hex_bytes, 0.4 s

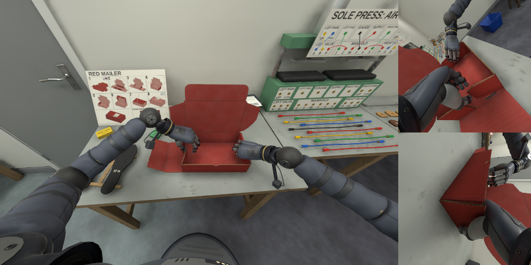R 201 519 380, 5 70 71, -100 0 7, 7, tips 13 34 124, 21 54 125, 4 57 124, -12 56 122, -27 55 109. L -43 483 361, 15 99 7, -99 14 8, 23, tips 16 -28 124, 21 -66 125, 4 -65 126, -12 -66 121, -28 -68 110. Base. Head 6 46. Camera 544, 0 72 70, 100 0 0

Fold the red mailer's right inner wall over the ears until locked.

800800800800800800FFF7F87C68158008107FB80081180F8008008008008008007A99A360A8417F57FCB617FF8208048017E67FB8007DD8078007EB7FF7FF7D8800800800800800800
